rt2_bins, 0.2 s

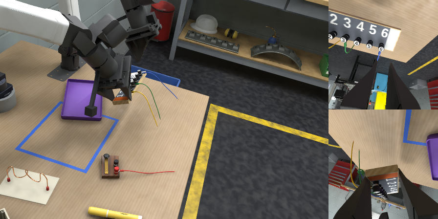R 357 82 114, 29 57 -77, -90 -11 -42, 49. L 340 227 176, 50 4 -87, -15 99 -4, 22. Camera 615 -600 654, -15 78 -60, 93 32 18

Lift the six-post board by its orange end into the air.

0 129 128 133 128 121 131 121 130 127 128 137 129 121 180
